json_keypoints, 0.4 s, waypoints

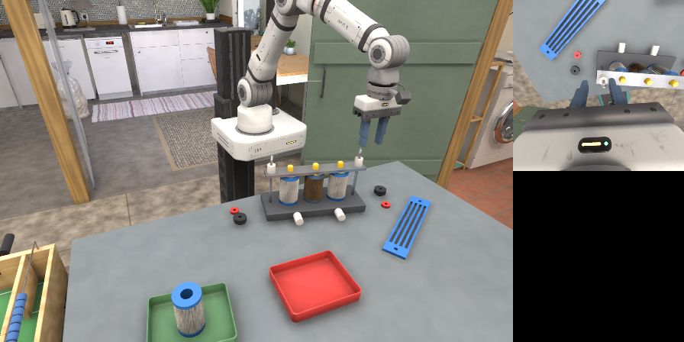R 635 52 216, 0 0 -100, -16 -99 0, 38. Camera 1187 -577 583, -76 40 -51, 46 89 0
{"arm": {"points": [634.8, 51.8, 335.8, 639.8, 80.4, 215.8, 630.5, 23.0, 215.8]}}

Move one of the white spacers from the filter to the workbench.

{"arm": {"points": [614.6, 45.8, 342.1, 623.1, 72.4, 221.9, 604.9, 17.2, 222.4]}}
